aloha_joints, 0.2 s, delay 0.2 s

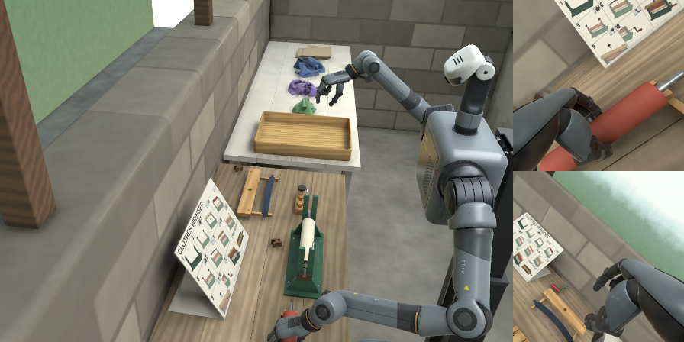R joints -19 58 50 124 85 -75 -7, 446 -486 475, 28 7 -96, 93 24 29, 25, tips 17 18 123, 26 75 125, 6 44 75, -13 40 67. L joints -9 44 -26 100 13 -40 39, 484 334 38, 0 -1 -100, -100 -2 0, 41, tips 17 -17 124, 26 -75 125, 6 -75 125, -15 -76 121. Torso joints 790. Base. Camera 455 1258 1225, 12 -84 -53, -99 -16 2
[-0.157, 0.773, -0.450, 1.748, 0.232, -0.698, 0.676, 0.43, 0.017, -0.017, 0.124, 0.026, -0.075, 0.125, 0.006, -0.075, 0.125, -0.015, -0.076, 0.121, -0.327, 1.015, 0.875, 2.170, 1.479, -1.316, -0.116, 0.26, 0.017, 0.018, 0.123, 0.026, 0.075, 0.125, 0.006, 0.044, 0.075, -0.013, 0.040, 0.067, 0.790, 0.000, 0.000, 0.000]

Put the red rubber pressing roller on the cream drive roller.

[-0.169, 0.846, -0.429, 1.854, 0.274, -0.761, 0.703, 0.28, 0.021, -0.056, 0.110, 0.024, -0.052, 0.119, 0.006, -0.060, 0.121, -0.015, -0.071, 0.121, -0.328, 1.013, 0.874, 2.169, 1.478, -1.315, -0.118, 0.26, 0.017, 0.018, 0.123, 0.026, 0.076, 0.125, 0.006, 0.044, 0.074, -0.013, 0.040, 0.066, 0.791, 0.000, 0.000, 0.000]
